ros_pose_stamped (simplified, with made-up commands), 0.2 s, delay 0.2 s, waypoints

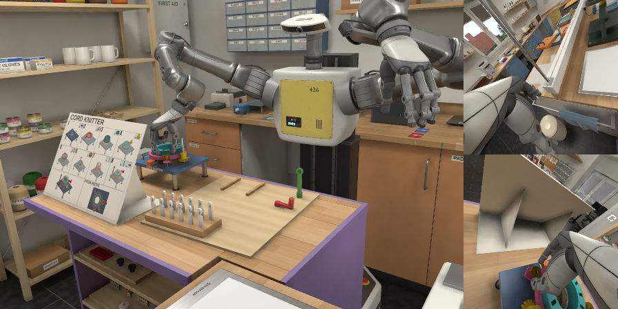R 560 -321 978, 0 0 -100, 68 -74 0, 20, tips 14 25 134, 17 76 136, 7 47 79, -11 44 70. L 681 464 1195, 0 0 -100, -72 -69 0, 104, tips 9 10 133, 25 -112 135, 7 -113 135, -11 -113 131. Base. Camera 1480 651 1362, -77 -57 -30, -58 81 -5
right_pose: {position: {x: 0.5597, y: -0.3210, z: 0.9784}, orientation: {x: -0.932, y: -0.363, z: 0.000, w: 0.000}}
right_gripper: {position: 0.0198}
right_thumb: {thumb_x: 0.0144, thumb_y: 0.0254, thumb_z: 0.1344}
right_index: {index_x: 0.0167, index_y: 0.0756, index_z: 0.1357}
right_middle: {middle_x: 0.0071, middle_y: 0.0472, middle_z: 0.0789}
right_ring: {ring_x: -0.0106, ring_y: 0.0437, ring_z: 0.0702}
left_pose: {position: {x: 0.6815, y: 0.4637, z: 1.1950}, orientation: {x: -0.921, y: 0.391, z: 0.002, w: 0.001}}
left_gripper: {position: 0.1037}
left_thumb: {thumb_x: 0.0088, thumb_y: 0.0099, thumb_z: 0.1331}
left_index: {index_x: 0.0249, index_y: -0.1124, index_z: 0.1349}
left_middle: {middle_x: 0.0065, middle_y: -0.1126, middle_z: 0.1353}
left_ring: {ring_x: -0.0113, ring_y: -0.1132, ring_z: 0.1313}
base: {forward: 0.0000, left: 0.0000, turn_left: 0.000}

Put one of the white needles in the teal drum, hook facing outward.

right_pose: {position: {x: 0.5643, y: -0.3110, z: 0.9913}, orientation: {x: -0.932, y: -0.363, z: 0.000, w: 0.000}}
right_thumb: {thumb_x: 0.0142, thumb_y: 0.0252, thumb_z: 0.1340}
right_index: {index_x: 0.0165, index_y: 0.0752, index_z: 0.1357}
right_middle: {middle_x: 0.0071, middle_y: 0.0473, middle_z: 0.0793}
right_ring: {ring_x: -0.0107, ring_y: 0.0437, ring_z: 0.0705}
left_pose: {position: {x: 0.6810, y: 0.4638, z: 1.1953}, orientation: {x: -0.921, y: 0.391, z: 0.002, w: 0.001}}
base: {forward: -0.0001, left: -0.0001, turn_left: 0.000}
